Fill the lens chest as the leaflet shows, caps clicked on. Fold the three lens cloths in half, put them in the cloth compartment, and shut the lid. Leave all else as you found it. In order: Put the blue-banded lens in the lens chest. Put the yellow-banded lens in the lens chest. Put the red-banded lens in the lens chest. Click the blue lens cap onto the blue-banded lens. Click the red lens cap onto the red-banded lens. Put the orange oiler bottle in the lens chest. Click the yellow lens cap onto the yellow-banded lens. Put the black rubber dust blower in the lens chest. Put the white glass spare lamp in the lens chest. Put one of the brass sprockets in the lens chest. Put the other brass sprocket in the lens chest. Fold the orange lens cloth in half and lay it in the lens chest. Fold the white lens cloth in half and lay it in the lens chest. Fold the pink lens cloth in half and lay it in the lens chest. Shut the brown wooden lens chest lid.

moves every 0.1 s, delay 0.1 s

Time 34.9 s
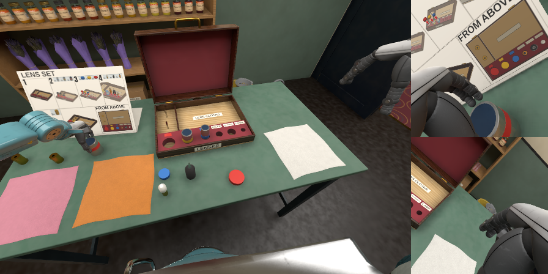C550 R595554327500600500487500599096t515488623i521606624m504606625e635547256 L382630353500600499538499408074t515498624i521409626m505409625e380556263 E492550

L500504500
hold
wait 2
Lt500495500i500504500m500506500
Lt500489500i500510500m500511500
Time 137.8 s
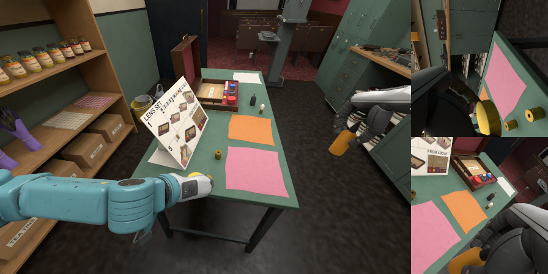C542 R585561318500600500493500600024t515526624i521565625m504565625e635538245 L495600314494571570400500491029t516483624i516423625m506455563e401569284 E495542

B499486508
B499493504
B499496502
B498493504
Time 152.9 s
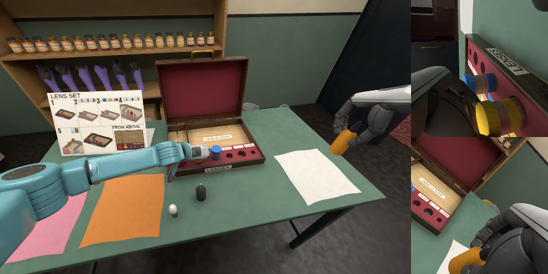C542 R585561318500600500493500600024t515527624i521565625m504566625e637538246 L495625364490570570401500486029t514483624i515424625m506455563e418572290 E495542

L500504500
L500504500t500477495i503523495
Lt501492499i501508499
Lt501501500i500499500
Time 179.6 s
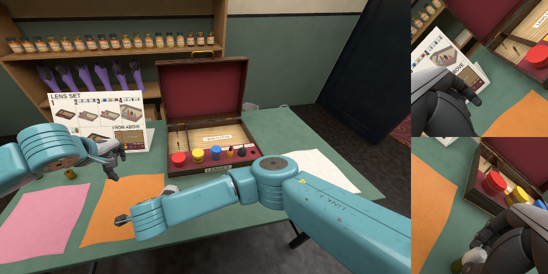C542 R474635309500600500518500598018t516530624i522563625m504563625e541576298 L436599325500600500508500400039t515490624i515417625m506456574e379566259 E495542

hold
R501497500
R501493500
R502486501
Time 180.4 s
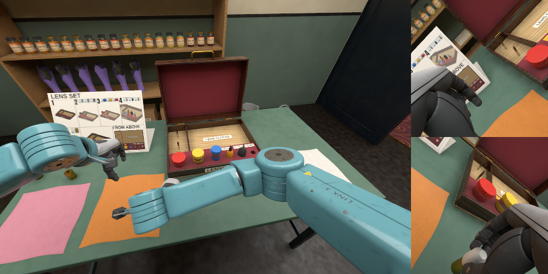C542 R476625310500600500517500598018t515529624i521563625m504563625e543572300 L437599325500600500508500400039t515490624i515417625m506456574e379566259 E495542

R525480515500498500500e527478515
R533489519500497500500e534470516
R538495522500497500500e541473513
R541497523500497500500t499508498
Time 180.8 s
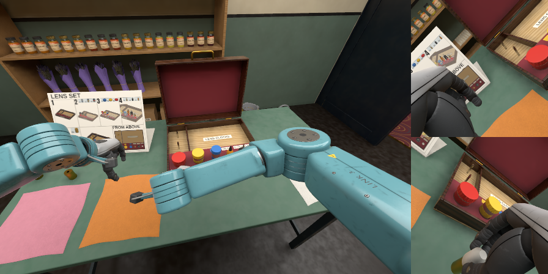C542 R490618318500600500513500599018t515529624i521563625m504563625e558560307 L436598325500600500508500400039t515490624i515417625m506456574e379566259 E495542

R541498523500497500500t500509498i500495499
R541498523500497500500t500510497m501497499
R540498523500497499500m501496499
R540498523500497499500
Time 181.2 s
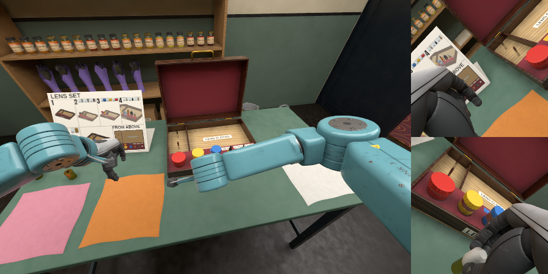C542 R507617327500600500509500600018t515530624i521563625m504564625e577555307 L436598325500600500508500400039t515490624i515417625m506456574e379566259 E495542

R540498523500497500500i500494498
R541499523500498500500
R541498523500498500500
R541498523500497500500
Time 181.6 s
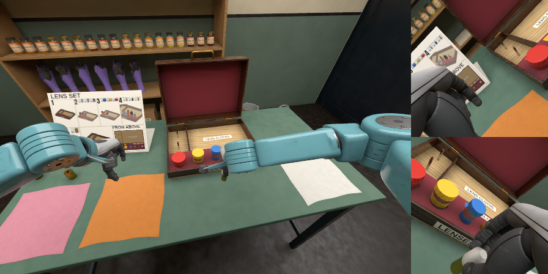C542 R525616337500600500505500600018t515530624i522563625m504563625e594552301 L436598325500600500508500400039t515490624i515417625m506456574e379566259 E495542

R540498523500497500500t500506499i499497499m500497499
R540498523500497500500
R541498524500497500500t500507498i499496499m500496499
R540498524500497500500
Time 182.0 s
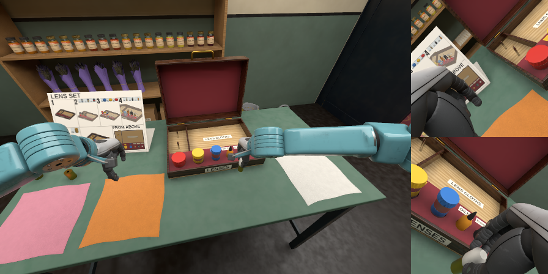C542 R539615345500600500501500600019t515530624i521563625m504563625e605549296 L436598325500600500508500400039t515490624i515417625m506456574e379566259 E495542

R539498524501497500500t501508498i500495499
R533499527501497500500t501509498
R527500531500496500500
R518501537500495500500
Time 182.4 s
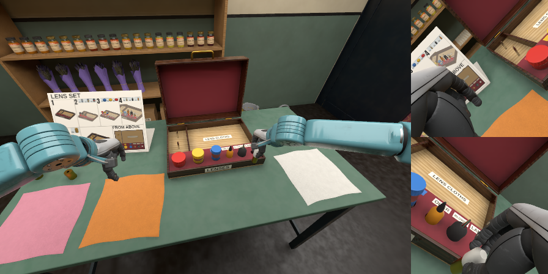C542 R555615356500600500496500600018t515530624i521563625m504563626e613547289 L436598325500600500508500400039t515490624i515417625m506456574e379566259 E495542

R510502541500494500500
R504504539501494500500
R502507534501495500500
R501512521500497499500
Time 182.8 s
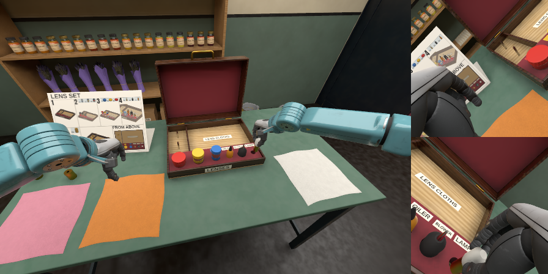C542 R559616372499600500488500599018t515530624i521563625m504563626e609547293 L436598325500600500508500400039t515490624i515417625m506456574e379566259 E495542

R500515510
R500514503
R501510501501500500500
R500505500
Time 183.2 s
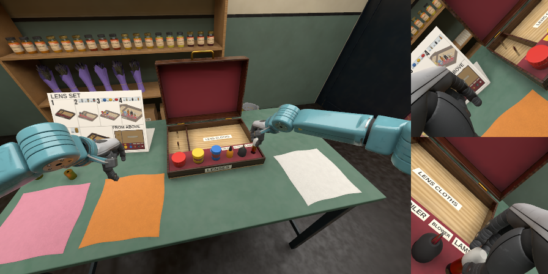C542 R559622376500600500486500599018t515530624i521563625m504563626e604550296 L437598325500600500508500400039t515490624i515417625m506456574e379566259 E495542

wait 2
R500500500
hold
R500501500
R500502499501500500500
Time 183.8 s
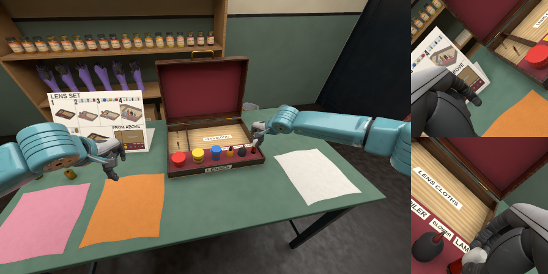C542 R559623376500600500486500599018t515530624i521563625m504563626e604551296 L436598325500600500508500400039t515490624i515417625m506456574e379566259 E495542

R500504498502500500500
R501504498502500500500
R501504499
R500505500501500500500
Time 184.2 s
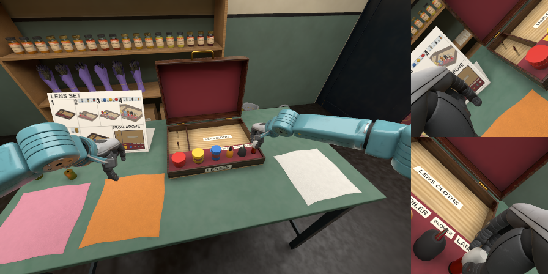C542 R559624376500600503486497599018t515530624i521563625m504563626e605552296 L436598325500600500508500400039t515490624i515417625m506456574e379566259 E495542

R500506500
R500506499
R500505500
R500505500
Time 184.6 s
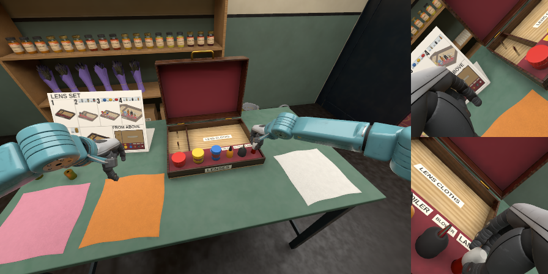C542 R559627376500600503486497599018t515530624i521563625m504563626e604553295 L436598325500600500508500400039t515490624i515417625m506456574e379566259 E495542

R500506500
R500506500
R500506500
R500506500
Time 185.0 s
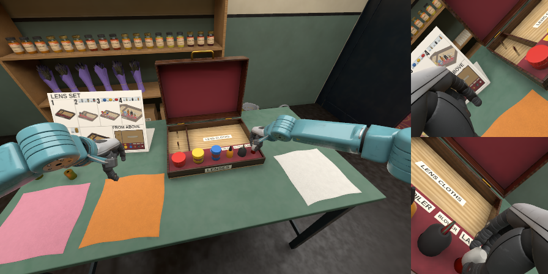C542 R559629376500600503486497599018t515530624i521563625m504563626e604554296 L436598325500600500508500400039t515490624i515417625m506456574e379566259 E495542

R500506500
R499505500
R500505500
R500505500
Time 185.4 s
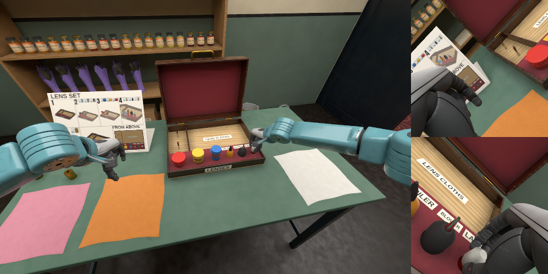C542 R559631376500600503486497599018t515530624i521563625m504563626e603556296 L436598325500600500508500400039t515490624i515417625m506456574e379566259 E495542

R500506500
R500506500
R500504500
R501504499
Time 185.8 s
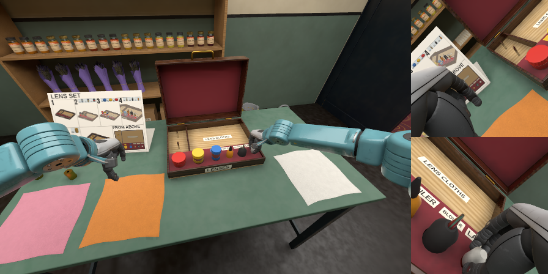C542 R559633376500600504486497599018t515530624i521563625m504563626e602557296 L437598325500600500508500400039t515490624i515417625m506456574e379566259 E495542

R501500500
hold
hold
hold
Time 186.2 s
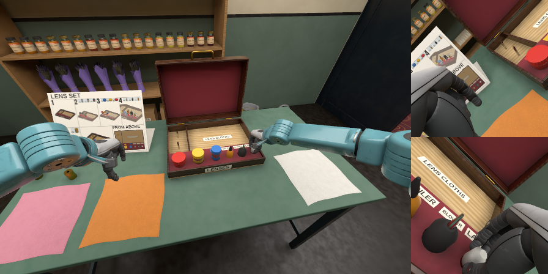C542 R559633376500600503486497599018t515530624i521563625m504563626e603557296 L436598325500600500508500400039t515490624i515417625m506456574e379566259 E495542

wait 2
Rt500504499i500497499m500498499
Rt500499500i500499500m500499500
Ri500501500m500501500
Rt500499500i500502500m500502500
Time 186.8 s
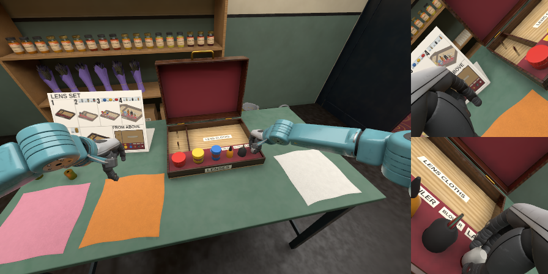C542 R559633376500600503486497599019t515529624i521563625m504563626e603557296 L436598325500600500508500400039t515490624i515417625m506456574e379566259 E495542

Rt500498500i500503500m500503500
Rt500497500i500503500m500503500
Rt500492500i500508500m500509500
Rt500494500m500507500
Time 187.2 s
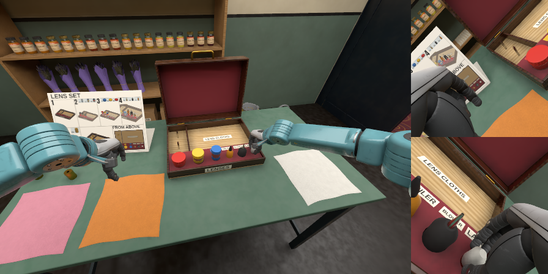C542 R559633376500600503486497599026t515526624i521566625m504567626e603557296 L436598325500600500508500400039t515490624i515417625m506456574e379566259 E495542

hold
hold
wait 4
Li500499500m500500501
Lt500505501i501493501m499500512
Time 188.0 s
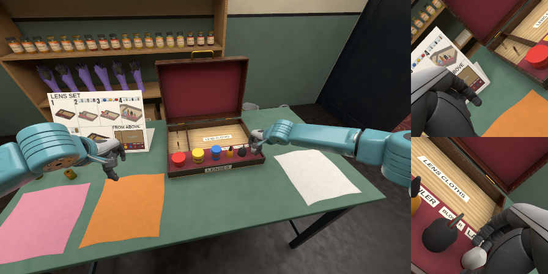C542 R559633376500600503486497599037t515521624i521573625m504573626e603557296 L436598325500600500508500400039t515490624i515417625m506456574e379566259 E495542

Lt500513501i503487501m498489533
Lt500519499i505481499m498459546
Lt500517498i505487499m499445538
Li503491498m500455517
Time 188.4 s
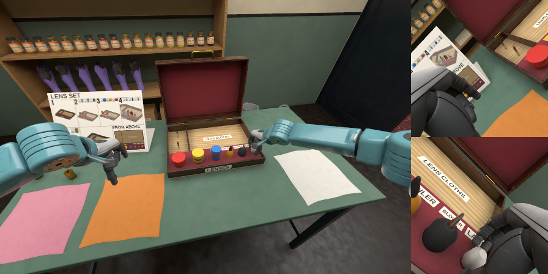C542 R559633376500600503486497599037t515521624i521573625m504573626e603557296 L436598325500600500508500400083t515508624i520398625m504422623e379566259 E495542

Lm500476502
Lm500487499
hold
Lm500496500
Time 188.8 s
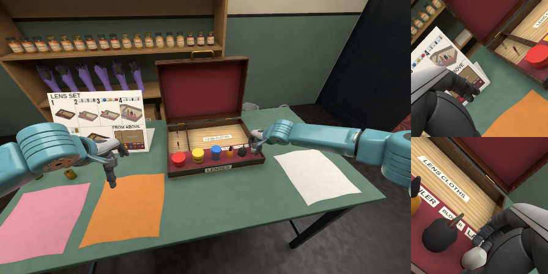C542 R559633376500600503486497599037t515521624i521573625m504573626e603557296 L436598325500600500508500400096t515512623i521396625m504395625e379566259 E495542

hold
R500499499t500496500i500504500m500504499 Lt500491502i501504501m500505500
R500496499t500494500i500506500m500505499 L502500502500501500500t500486502i501510501m500510500
R500491500t500495500 L504501504500502500500t500485501i500510500m500512500
R500484501m500502500 L507502506500503500500t500489500i500507499m500512500
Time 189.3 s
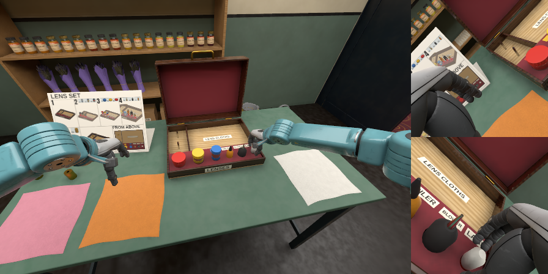C542 R559632375500600503486497599045t515517624i521577625m504577625e603556296 L437598325500600500507500400084t515502625i521404627m504401625e379566260 E495542

R500476501499500500500 L509503509500504500500t500492499i500507499m500512500
R499468500 L513504513500506500500t500490500i500511500m500512500
R499463500498500500500 L515505516500507500500t500495500i500511500m500511500
R497461499 L518506517500508500500t500496500i500504500m500505500
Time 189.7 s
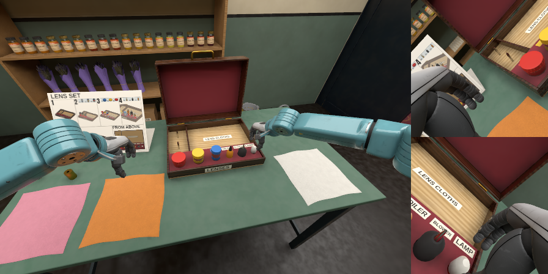C542 R559621376500600502486498599048t515515624i521579625m504578625e605552295 L442600330500600500500500400059t515490625i521416626m504416625e382567263 E495542

R491464497498499500500 L519506518500509500500t500497500i500504500m500504500
R483472493499496500500 L519505518501509500500
R475483489499493500500 L518505518501509500500t500499500i500502500m500501500
R466493485500490500500 L518506518500509500500t500492499i500506499m500504499
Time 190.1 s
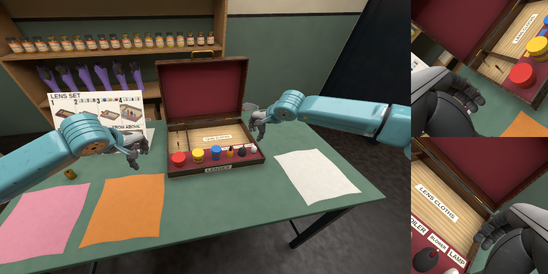C542 R553607373500600500481500598048t515515624i521579625m504578625e606544296 L450603338500600500486500401050t515486625i521421626m504421625e389570271 E495542

R460499483500489500500 L519506519500509499500t500501500i500501500m500501500
R457502482500489500500 L519506519500509499500t500500499
R457503481500489500500 L519506518500509500500t500502500m500498500
R457503481500489500500 L519506518501509500500m500499500
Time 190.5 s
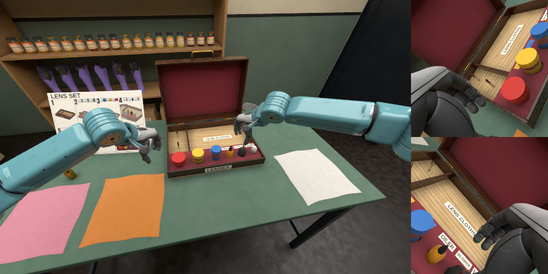C542 R535607366501600501465500594048t515515624i521579625m504578625e601545299 L458605346500600499473499404048t515485624i521422626m504422625e396571277 E495542

R459503482499489500500 L518505518501509500500
R461502483499489500500e482498509 L516505517500508500500
R466502485500491500500 L515505515500507500500
R472502488500493500500 L512504512501505500500
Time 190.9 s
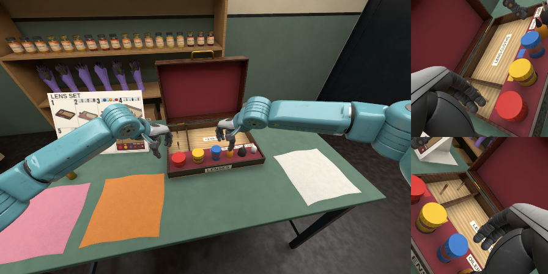C542 R519608359501600500452500588048t515515624i521579625m504578625e593545303 L466608353500600500461500408048t515485624i521422626m504422625e403572282 E495542

R479502491500494500500 L509503509501504500500
R486501494500496501500 L506501506500503500500
R492500496500498501500 L504501503
hold
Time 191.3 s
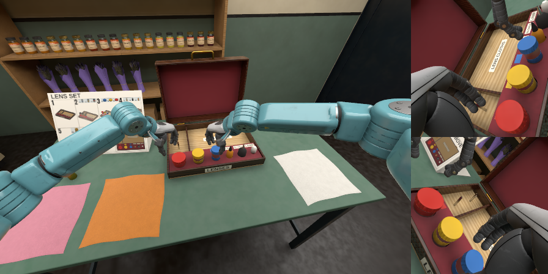C542 R513609356500600500447500585048t515515624i521579625m504578625e590545304 L468608356500600500457500410048t515485624i521422626m504422625e406572284 E495542

L500500501
hold
hold
hold
B500503500
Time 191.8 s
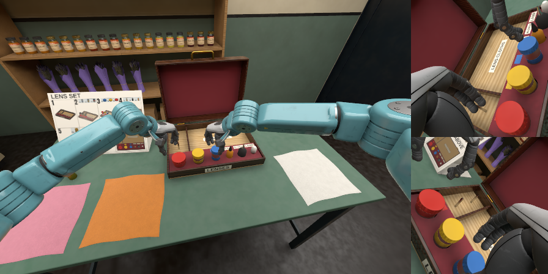C542 R512609356500600500446500584048t515515624i521579625m504578625e590546304 L468608356500600500457500410048t515485624i521422626m504422625e406572284 E495542

B500510500
B501519500
B502528501
B502536501
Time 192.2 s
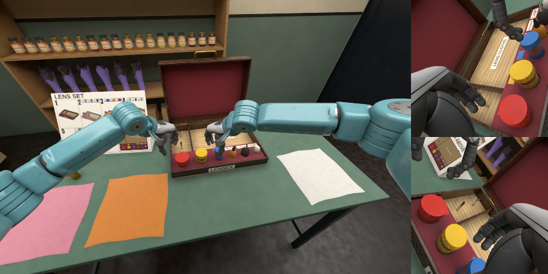C542 R512609356500600500446500584048t515515624i521579625m504578625e591546304 L468608356500600500457500410048t515485624i521422626m504422625e407572284 E495542

B502543500
B502550500
B502556501
B502560501
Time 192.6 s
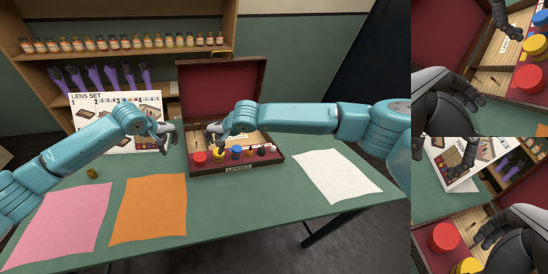C542 R512609356500600500446500584048t515515624i521579625m504578625e590546304 L468608356500600500457500410048t515485624i521422626m504422625e406572284 E495542

B503563501
B503566501
B503568501
B503568501
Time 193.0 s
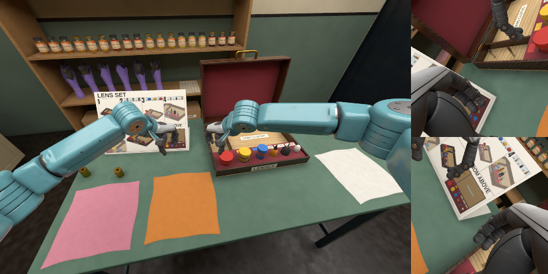C542 R512609356500600500446500584048t515515624i521579625m504578625e594546304 L468608356500600500457500410048t515485624i521422626m504422625e410572284 E495542

B503568501
B503566501
B503564500
B503560500
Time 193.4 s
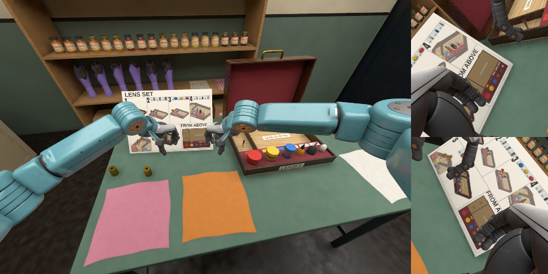C542 R512609356500600500446500584048t515515624i521579625m504578625e594546304 L468608356500600500457500410048t515485624i521422626m504422625e410572284 E495542

B503555501
B502549501
B502542501
B501535500
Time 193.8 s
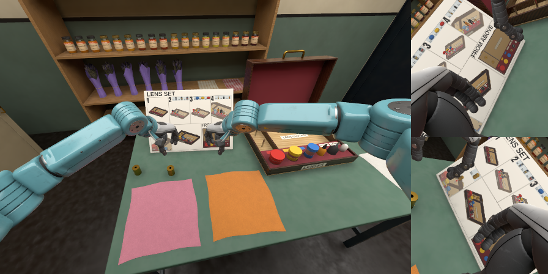C542 R512609356500600500446500584048t515515624i521579625m504578625e591546304 L469608356500600500457500410048t515485624i521422626m504422625e407572284 E495542

B501528500
B501520500
B501511500
hold
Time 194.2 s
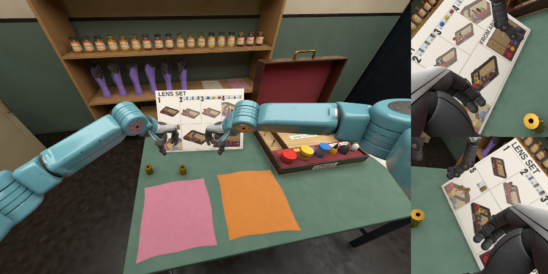C542 R512609356500600500446500584048t515515624i521579625m504578625e591546304 L469609356500600500457500410048t515485624i521422626m504422625e407572284 E495542

B500500500
B500501500
B500503501
B500504501
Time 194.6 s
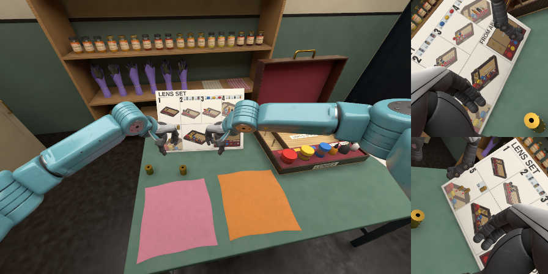C542 R512609356500600500446500584048t515515624i521579625m504578625e590546304 L468608356500600500457500410048t515485624i521422626m504422625e406572284 E495542

B500505500
B500505499
B500506500
B500507500
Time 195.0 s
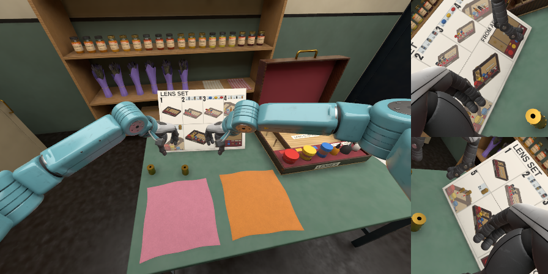C542 R512609356500600500446500584048t515515624i521579625m504578625e590546304 L468608356500600500457500410048t515485624i521422626m504422625e407572284 E495542

B501508500
B501508500
B500508500
B500509500
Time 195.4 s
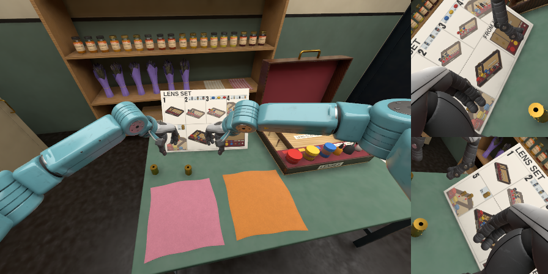C542 R512609356500600500446500584048t515515624i521579625m504578625e590546304 L468609356500600500457500410048t515485624i521422626m504422625e406572284 E495542

B500510500
B501510501
B501510501
B500510500
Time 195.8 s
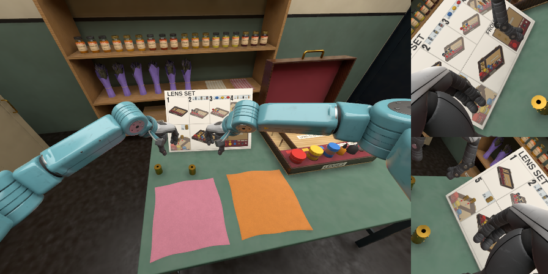C542 R512609356500600500446500584048t515515624i521579625m504578625e591546304 L468608356500600500457500410048t515485624i521422626m504422625e407572284 E495542

B500511500
B501511500
B501510500
B500510500
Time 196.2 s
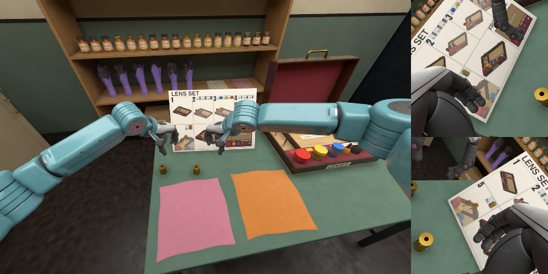C542 R512609356500600500446500584048t515515624i521579625m504578625e591546304 L468608356500600500457500410048t515485624i521422626m504422625e407572284 E495542

B500510500
B500510500
B501510500
B501509500
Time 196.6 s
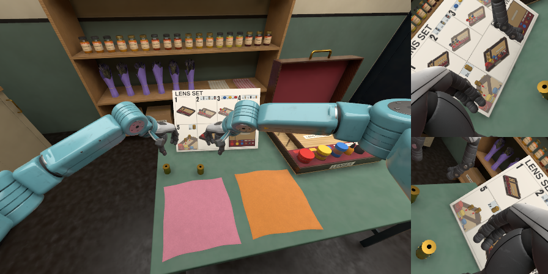C542 R512609356500600500446500584048t515515624i521579625m504578625e590546304 L468608356500600500457500410048t515485624i521422626m504422625e406572284 E495542

B500509500
B500508500
B500507500
B501507500
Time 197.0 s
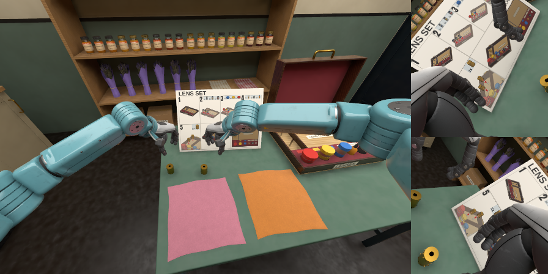C542 R512609356500600500446500584048t515515624i521579625m504578625e591546304 L468608356500600500457500410048t515485624i521422626m504422625e407572285 E495542

B501506500
B500505500
B500504501
B500504500
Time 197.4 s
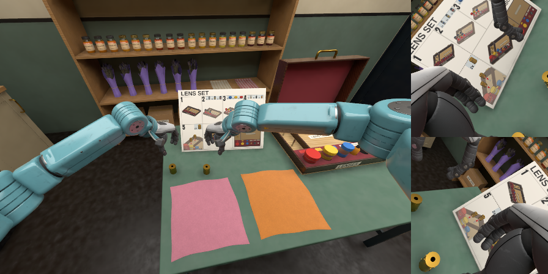C542 R512609356500600500446500584048t515515624i521579625m504578625e590546304 L468609356500600500457500410048t515485624i521422626m504422625e407572284 E495542

hold
B500502500
hold
hold
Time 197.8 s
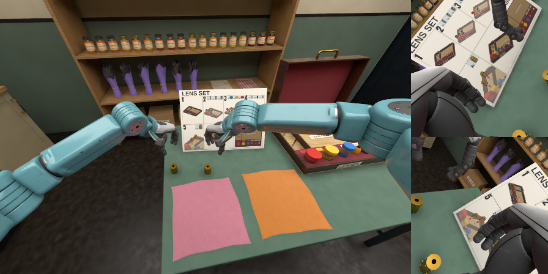C542 R512609356500600500446500584048t515515624i521579625m504578625e590546304 L468608356500600500457500410048t515485624i521422626m504422625e406572284 E495542

hold
hold
hold
hold
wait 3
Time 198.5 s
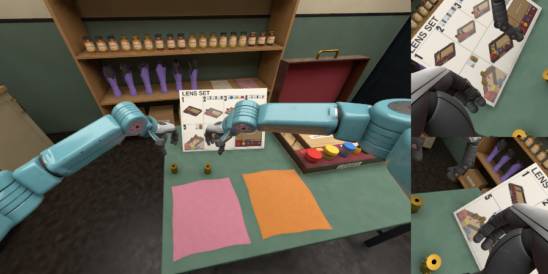C542 R512609356500600500446500584048t515515624i521579625m504578625e590546304 L468608356500600500457500410048t515485624i521422626m504422625e406572284 E495542

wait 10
R499502500t500502500i500499500 L500502500t500499500i500501500m500501500
R498505500t500501500m500499500 L500505500
R496509500 L500510500
R495513500 L500514500
R493519499 L501520500
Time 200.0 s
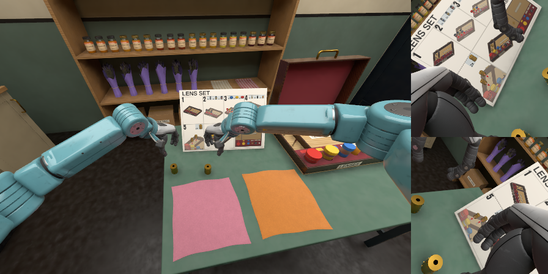C542 R511611356500600500446500584046t515516624i521578625m504577625e589548305 L468611356500600500457500410047t515484624i521423626m504423625e407573284 E495542

R491524499 L501524500
R489527499 L500528500500501500500
R489529499 L500530501
R492531500 L500532500
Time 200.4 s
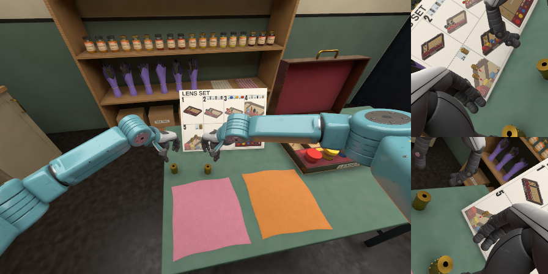C542 R508620355500600500446500584046t515516624i521578625m504577625e585552305 L469620356500600500457500410047t515484624i521423626m504423625e408577282 E495542

R495531500 L501531500
R497530500 L501529500
R499527500 L500526500
R500522500 L499522500
